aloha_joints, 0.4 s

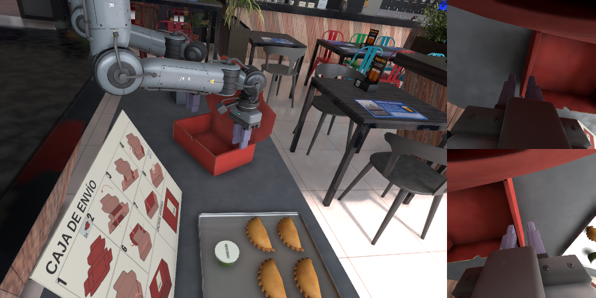R joints -6 -1 1 93 14 -87 -21, 395 -267 116, 0 0 -100, 10 -99 0, 24. L joints 2 0 -33 85 -11 -87 51, 366 18 116, 0 0 -100, 10 -99 0, 24. Torso joints 671. Base. Camera -92 -827 566, 50 67 -55, 84 -53 12
[0.031, -0.006, -0.584, 1.486, -0.199, -1.516, 0.886, 0.26, -0.097, -0.011, 0.014, 1.622, 0.249, -1.521, -0.366, 0.26, 0.671, 0.000, 0.000, 0.000]

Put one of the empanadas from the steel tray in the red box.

[0.031, -0.005, -0.585, 1.486, -0.199, -1.515, 0.887, 0.26, -0.091, -0.011, 0.016, 1.614, 0.248, -1.520, -0.367, 0.26, 0.671, 0.000, 0.000, 0.000]
